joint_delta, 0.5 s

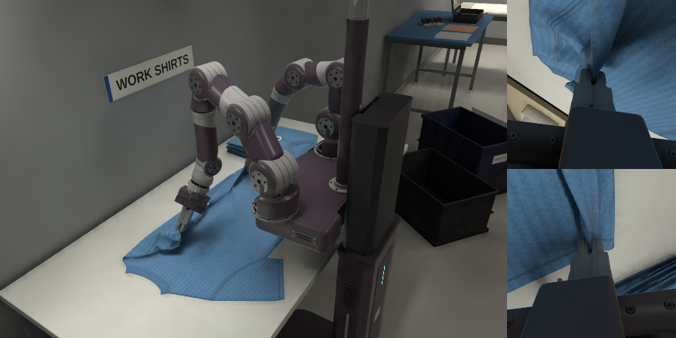R joints 8 -8 96 65 68 4 -165, 444 -229 41, 43 1 -90, 90 0 43, 4. L joints -12 34 21 125 -100 33 43, 377 244 80, 21 50 -84, -89 -26 -37, 4. Torso joints 719. Base. Camera -434 989 904, 50 -71 -50, -83 -55 -4

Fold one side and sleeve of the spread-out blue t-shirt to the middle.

R497547450523491496511502 L490510559477444514611501
